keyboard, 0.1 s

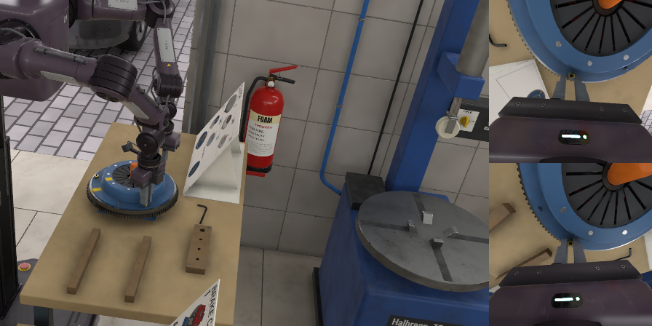R -144 1031 1446, 0 100 0, 48 0 88, 11. L -130 1030 1657, -1 100 0, -95 -1 30, 17. Base. Camera 1119, 8 51 86, 99 -15 0

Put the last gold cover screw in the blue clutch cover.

R> f2 x11 L> q11
